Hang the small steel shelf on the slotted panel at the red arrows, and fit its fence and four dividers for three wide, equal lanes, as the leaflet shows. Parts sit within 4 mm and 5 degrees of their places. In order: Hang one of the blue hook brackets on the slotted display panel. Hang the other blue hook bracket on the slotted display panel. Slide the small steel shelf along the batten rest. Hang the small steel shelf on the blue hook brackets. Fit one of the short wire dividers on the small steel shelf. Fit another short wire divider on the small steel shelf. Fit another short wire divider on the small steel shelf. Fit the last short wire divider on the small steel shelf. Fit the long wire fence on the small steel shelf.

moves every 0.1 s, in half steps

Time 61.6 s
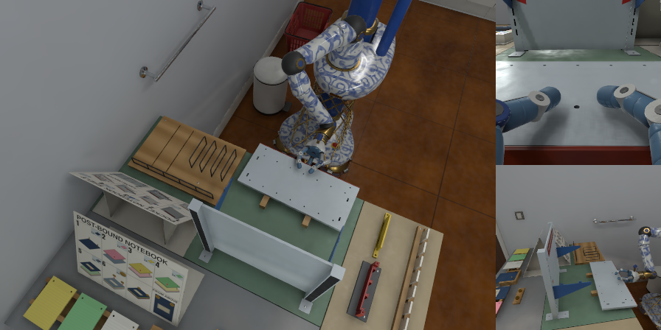C561 R559810414453500412424550541036t500475647i523513647m477514647e546748499

R500502500t500506500i495497500m505497500
R500502500t500506500i495497500m505497500
R500504500t500506499i495497499m501499499
Rt500506499i494497499
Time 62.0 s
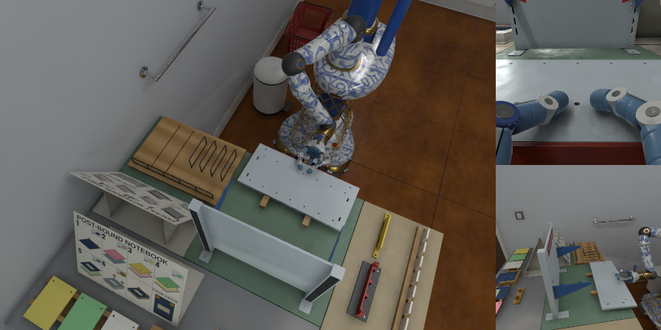C561 R560811414453500412424550541024t500482647i517510647m481511647e546749499

R500502500t500506500
R500504500i496498500m499500500
Rt500501500i496498500
Rt500499499i496498500
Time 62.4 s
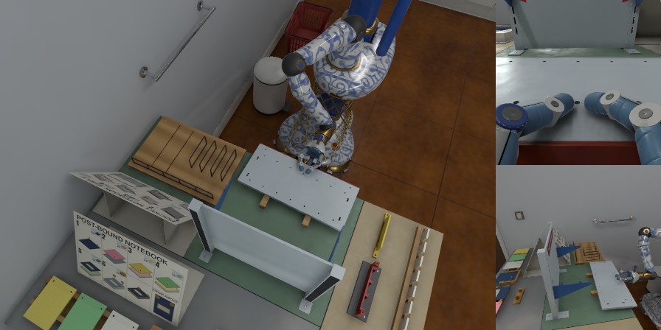C561 R560811414453500412424550541018t500487647i513507647m480511646e546749499

Ri496498500
Ri495498500
Ri494498500
Ri494497499
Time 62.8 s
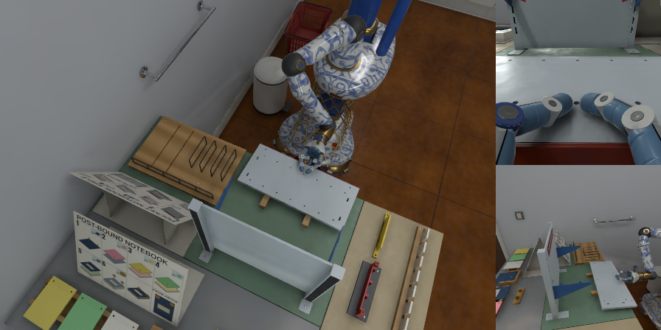C561 R559811414453500412424550541016t500485646i510505648m480511647e546749499

Ri496499498m501500500
R500500500t500511495i483492489m515491493
Rt500522487i471485476m528484482
Rt500523485i469484473m531482478
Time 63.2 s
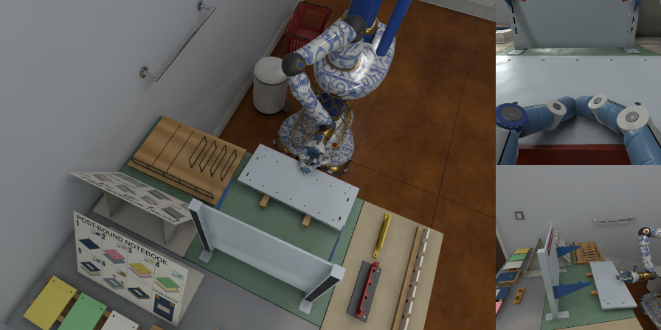C561 R559811414453500412424550541007t500490644i506500645m483510646e546749499

R502498501t500523485i469485471m533481475
R502484501498500499500t500523484i468485469m534481473
R501468503496500500500i468485470
R499456502493500501500
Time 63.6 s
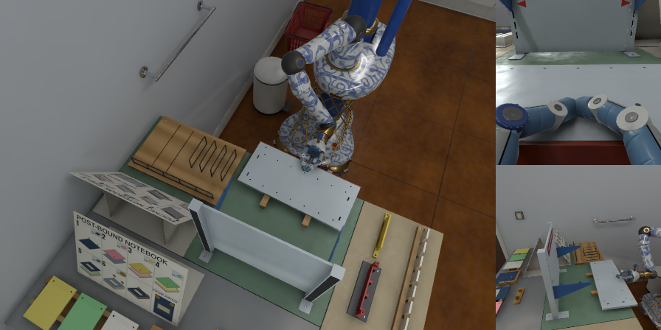C561 R559807414453499412424551540006t500491644i505500645m483510645e545747500

R500452500493500501500m533481474
R501448498493500501500m533481475
R500446500492500503500
R496442498489500504500i468485469m532481477
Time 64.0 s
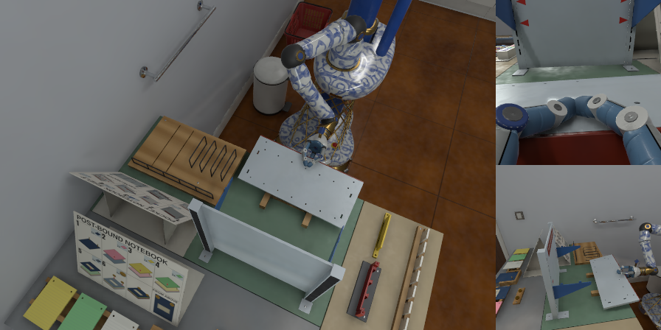C561 R559797414453496412424552538006t500491644i505500645m483510644e545741501

R495438496489500504500
R493432495488500503500m532480477
R493426495488498503500
R492422492487498505500
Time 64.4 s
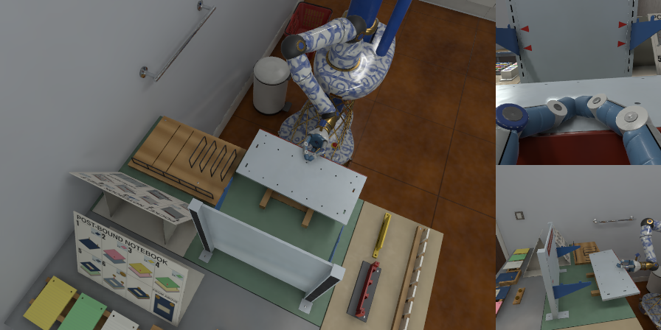C561 R558782413453490412423553535007t500491644i505500645m483510644e544732505

R491420492485498504500
R491420492486498503500
R488420493488498503500m531480477
R491422492487498505500
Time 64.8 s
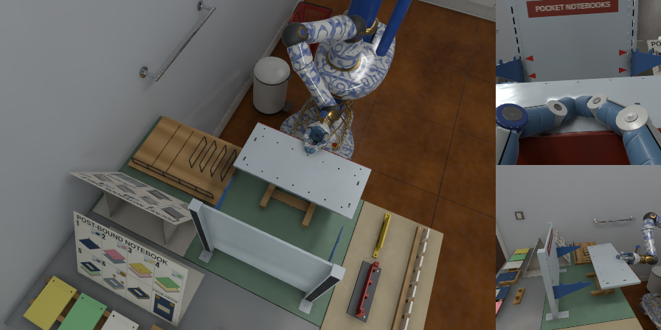C561 R556766411455483413422554530007t500491644i505500645m483510644e544722509

R491424492485498504500m531480478
R492434492488498503500i467486468
R493448495489500504500
R496470498492500503500t500523483
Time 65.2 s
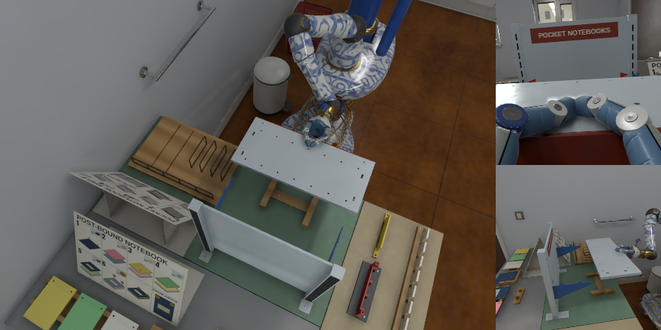C561 R554753409456476413420555526006t500491644i505500645m483510644e545715513

hold
Rm531479478
hold
R501496498
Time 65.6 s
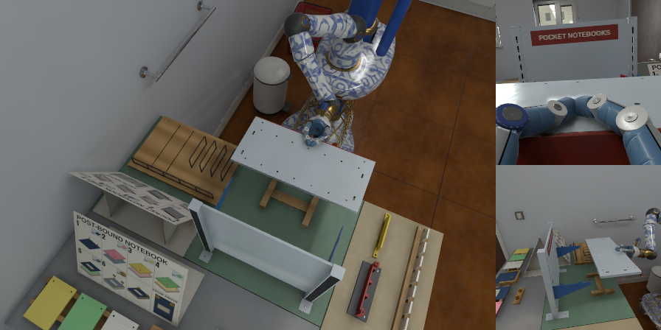C561 R554753409456476413420555525006t500491644i505500645m483510644e545715513

R492496483497498503500m530479479
R484496462498498506500
R473496441498498506500t500524483
R466496427
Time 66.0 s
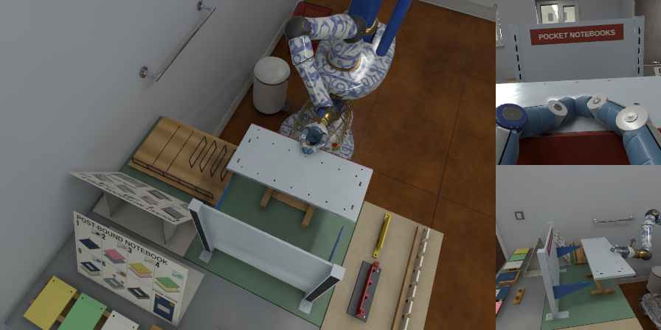C561 R550753399458475413419553524006t500491644i505500645m483510644e546716510

R462496421
R459498417i466486467
R458496415
R458496415
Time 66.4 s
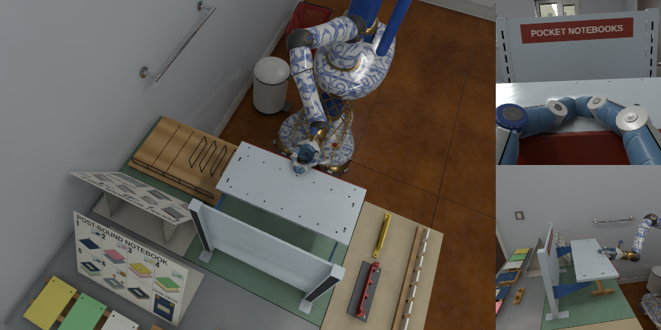C561 R541753381458475413419553524006t500491644i505500645m483510644e549723502

R459496417
R462498422
R468498434
R474500445
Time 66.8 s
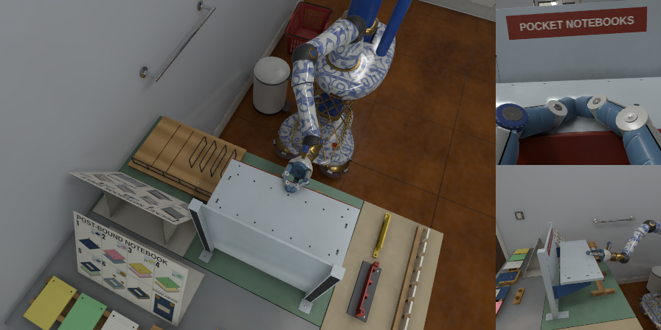C561 R533754364458475413419553524006t500491644i505500645m483510644e554732493

R479500458m530479480
R484500467
R490496483
R497494497
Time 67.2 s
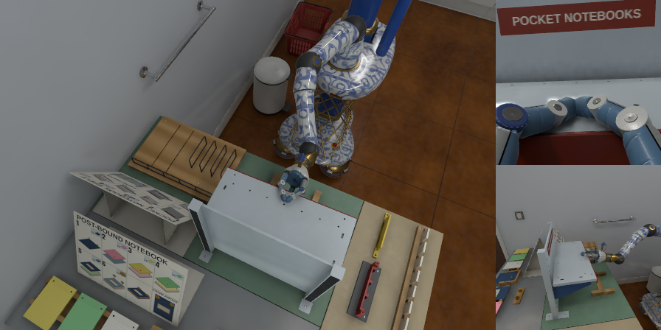C561 R530755358458475413419553525006t500491644i505500645m483510644e558738488

hold
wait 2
Rt500524482i466486466
R501492503m530480480
hold
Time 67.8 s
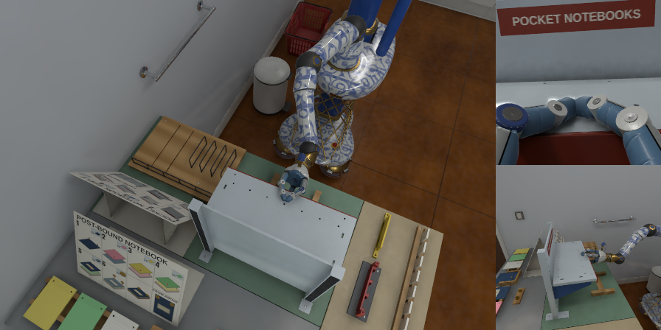C561 R530755358458476413419553525006t500491644i505500645m483510644e558737488

hold
R500494500
hold
hold
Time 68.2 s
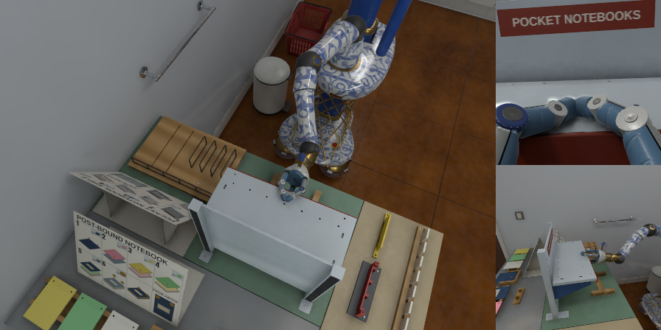C561 R530754358458476413419553525006t500491644i505500645m483510644e558737488

R499498502497500503500m529480481
R497502501
R497504501498502506500
R497504501
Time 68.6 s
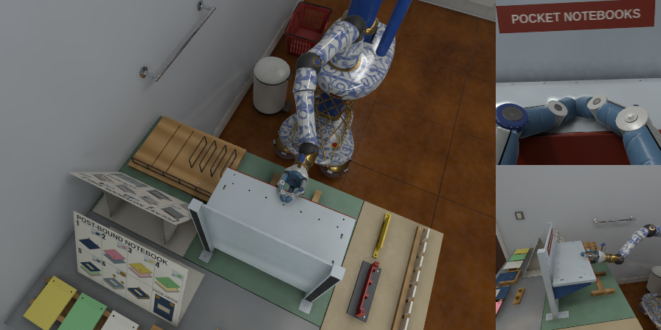C561 R530756358458475413418551525006t500491644i505500645m482510644e558738488

hold
hold
Ri466486465
hold
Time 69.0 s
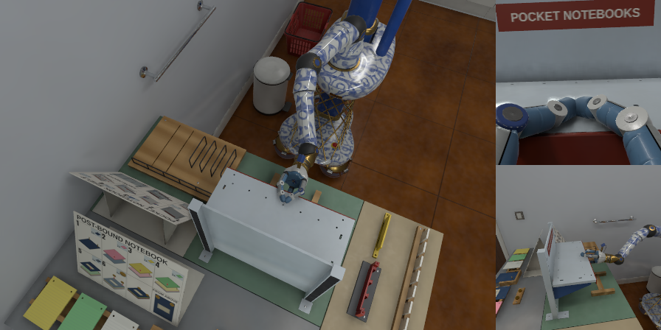C561 R530756358457475413418551526006t500491644i505500645m482510644e558739487

R501496503
R501500503497502503500
R502504501498502504500
R502508501m529480482
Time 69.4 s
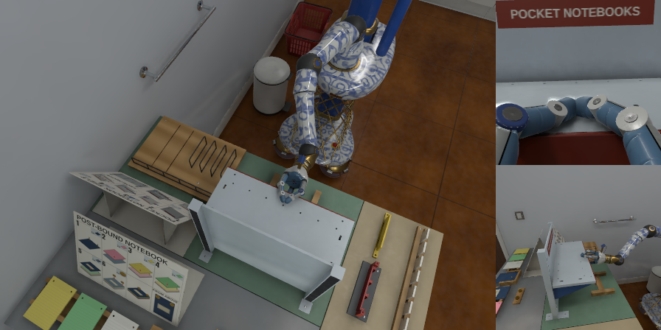C561 R530757358457475413418550527006t500491644i505500645m482510644e558739487

R499508502
R499508502
R502508501
R502504501
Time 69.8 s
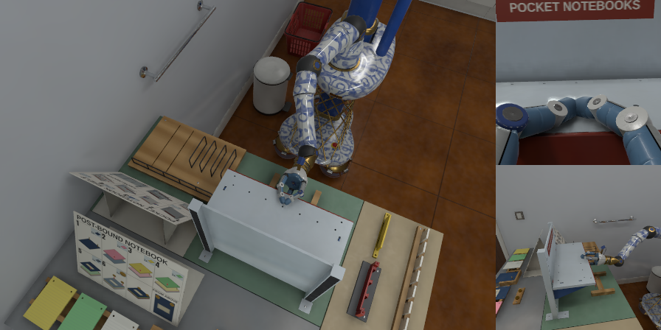C561 R530760358457475413418550527006t500491644i505500645m482510644e558741487

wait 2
Ri465486465
R501500503500500500500t500519487i472487475m523485488
Rt500507496i489496493m508494497
Rt500499500i500501500m500500501
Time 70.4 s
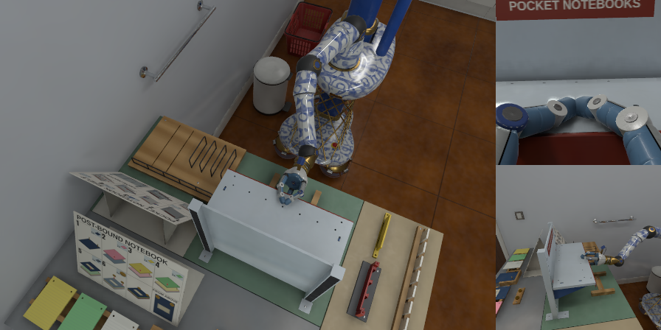C561 R530760358457476413418550527007t500491644i505500645m482510645e558741487

Rt500499500i501501500m499500500
Rt500499500i501501500m499500500
Rt500499499i501501499m499500499
Rt500494500i506504500m496503500
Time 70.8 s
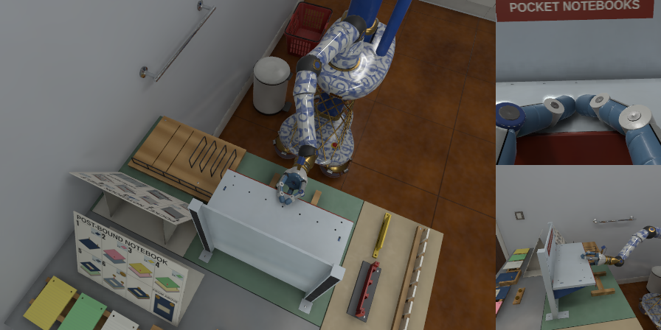C561 R530760359457475413418550527012t500488644i507501645m479511645e558741487

Rt500484501i518513500m489507501
Rt500478502i524517500m484510501
Rt500479502i522514501m483510501
Ri513508501m489507501
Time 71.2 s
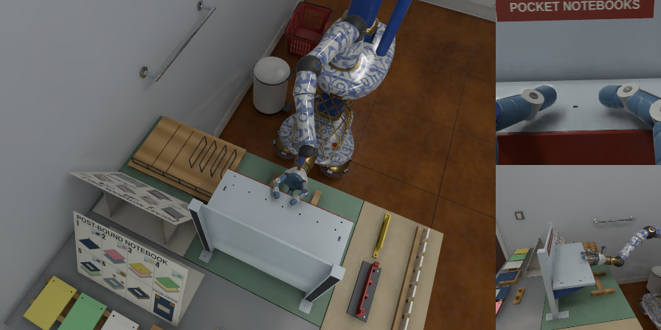C561 R530760358457475413418550527055t500467646i529516646m465520646e558741487

Rm496503501
R503500503t500498500m501500500
R510504522t500499500m503498500
R519510543m504498500
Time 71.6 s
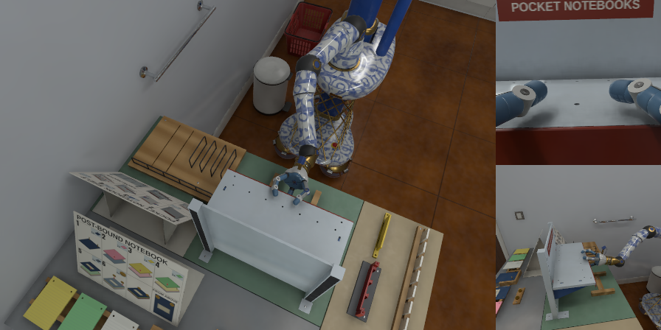C561 R531761360457475413418550527066t500461647i534519646m462522647e557740488

R528516562m504498500
R530520576504502500500
R514522589513502499500
R495522598520500500500
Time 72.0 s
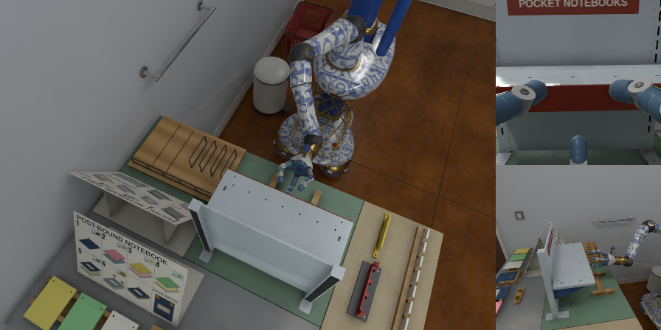C561 R536765376456479412418549529064t500460647i534519646m465520647e550732497

R478524602529500499500
R469524602533500499500
R466522603535502500500
R464522604537502501500
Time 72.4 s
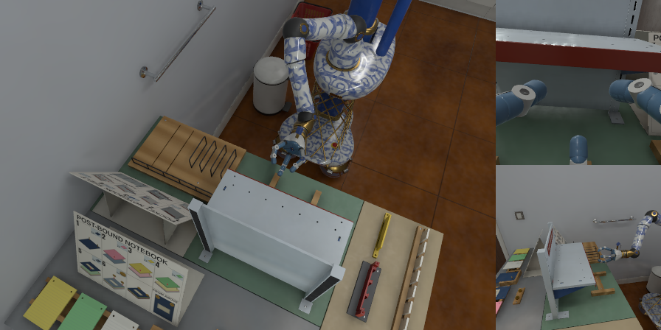C561 R530771398456499410418541540063t500460647i534519646m465520647e544716513

R465522602537500501500
R466524603536500498500
R466524605536502498500
R465524602538502499500
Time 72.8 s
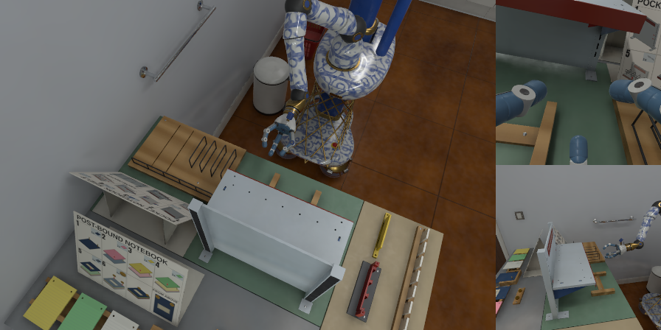C561 R523777420456522413418530549063t500460647i534519646m465520647e547701528

R465524602538502499500
R465522602538500499500
R466522603538500499500
R466524603536502498500
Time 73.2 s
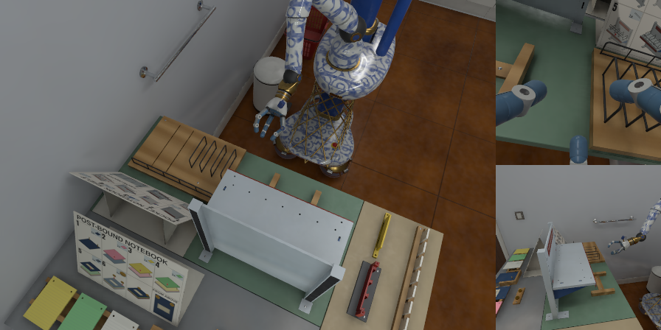C561 R516782442456545422418516556063t500460647i534519646m465520647e554690539

R466524599535502500500
R467522592533502499500
R475516574527500498500
R483512554520500498500
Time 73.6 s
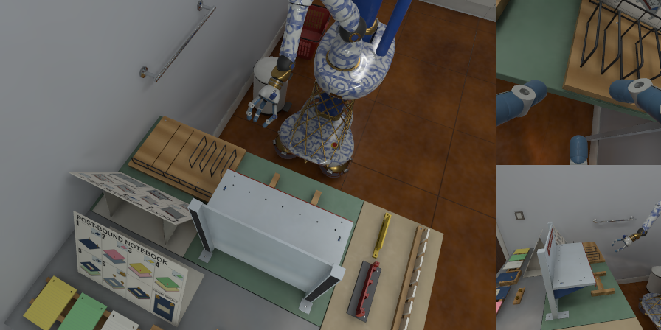C561 R510787461455561434419503558063t500460647i534519646m465520647e559684546

R490506528
R496502509504502500500
hold
hold
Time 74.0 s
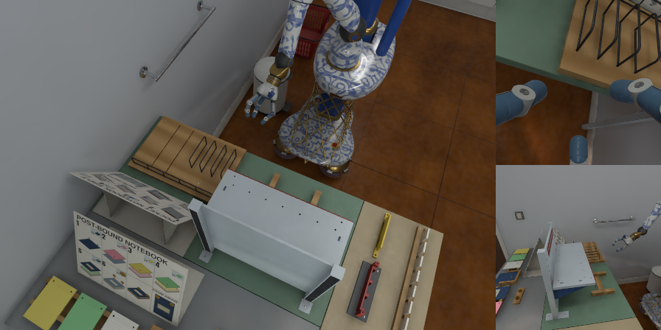C561 R508789465455564438419500559063t500460647i534519646m465520647e561683546

hold
hold
R499500497
R499502497
hold
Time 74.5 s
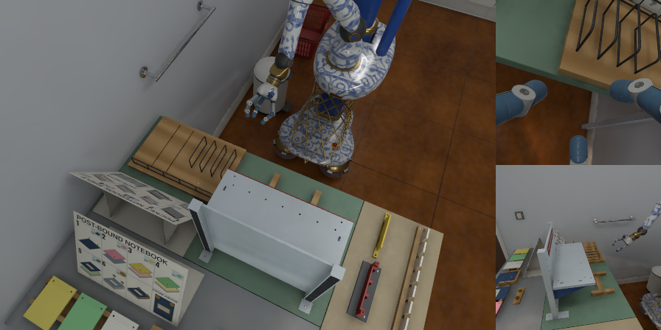C561 R508789465455564438419500559063t500460647i534519646m465520647e561683545

hold
hold
R500498500t500505500i496498500m505497500
hold
R500498500t500505500i496498500m505497500
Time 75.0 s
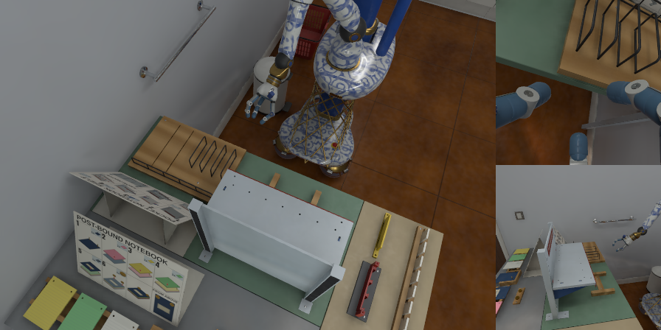C561 R508789465455564438419500559055t500465647i531518646m469518647e561683545

Rt500505500i496498500m505497500
Rt500504500i496498500
Rt500503499i496498499m504497498
Rt500501500i499499500m501499500
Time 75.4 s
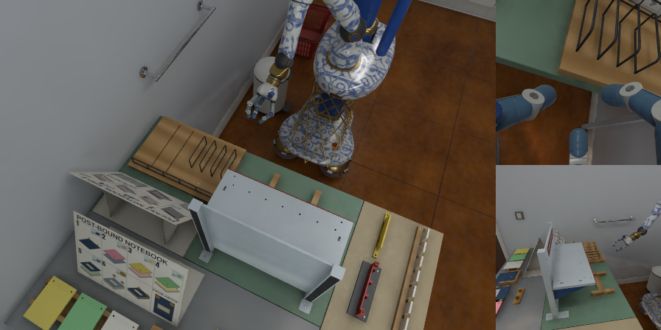C561 R508789465455564438419500559045t500469646i527516646m474515646e561683545

Rt500506499i493496498m508495498 B504500500
Rt500513496i484491494m517491494 B511499500
Rt500499501i500500501m498501501 B519498500
Rt500494502 B527497500
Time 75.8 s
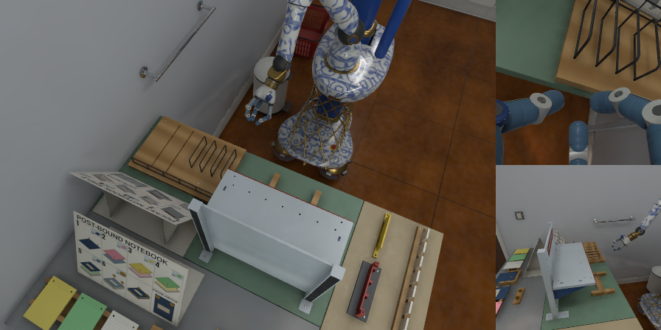C561 R505788460455564438419500559031t500475645i520511645m481511645e558683542

B533496500
B538496500
Ri502501500 B541496501
B543495501
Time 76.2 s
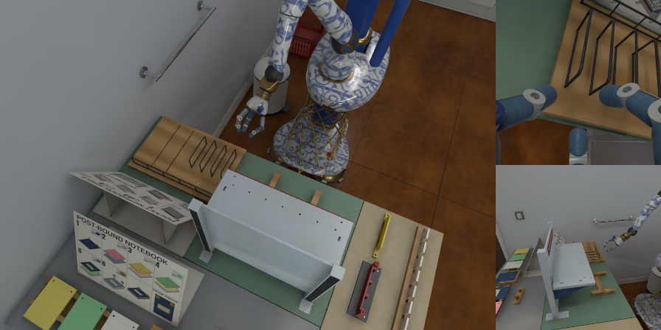C561 R498789447455564438419500559044t500470647i526515647m474515647e550683528

B544495500
B542496500
B539496500
B534496500
